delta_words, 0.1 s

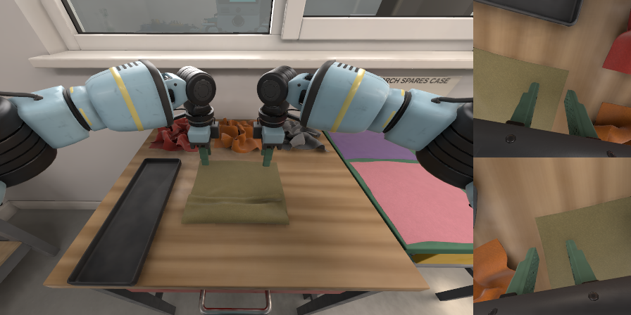R 88 330 368, -1 100 0, -1 0 -100, 38. L -93 332 374, -1 100 0, 0 0 100, 36. Base. Head 0 42. Camera 1148, 0 67 74, 100 0 0

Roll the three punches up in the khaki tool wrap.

R right 2 down 9 near 5 L right 2 down 9 near 2
